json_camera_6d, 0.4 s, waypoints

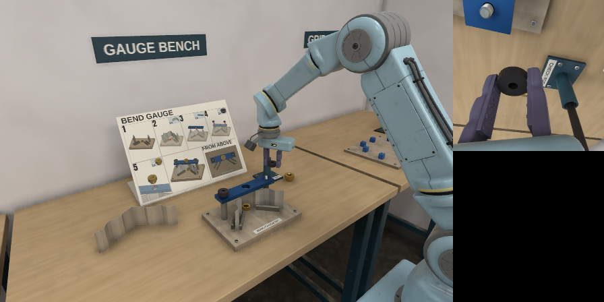R 133 34 861, 4 92 39, -86 -17 48, 29. Camera 492, -3 -92 -39
{"arm": {"position": [0.133, 0.034, 0.861], "rotation": [-0.505, 0.354, -0.787, -0.862, -0.165, 0.479], "gripper": 0.029}}

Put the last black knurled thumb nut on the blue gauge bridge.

{"arm": {"position": [0.111, 0.034, 0.813], "rotation": [0.121, 0.385, -0.915, -0.992, 0.081, -0.097], "gripper": 0.000}}
